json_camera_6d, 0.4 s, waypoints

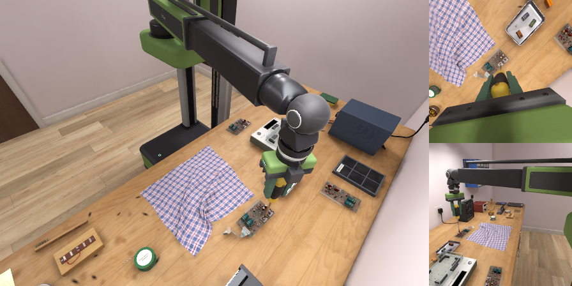R 163 130 556, -2 71 70, 98 -11 15, 33. Camera 646, 3 -71 -70
{"arm": {"position": [0.163, 0.130, 0.556], "rotation": [-0.186, -0.694, 0.696, 0.982, -0.114, 0.149], "gripper": 0.033}}

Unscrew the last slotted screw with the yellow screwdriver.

{"arm": {"position": [0.162, 0.134, 0.560], "rotation": [-0.186, -0.694, 0.696, 0.982, -0.113, 0.149], "gripper": 0.023}}
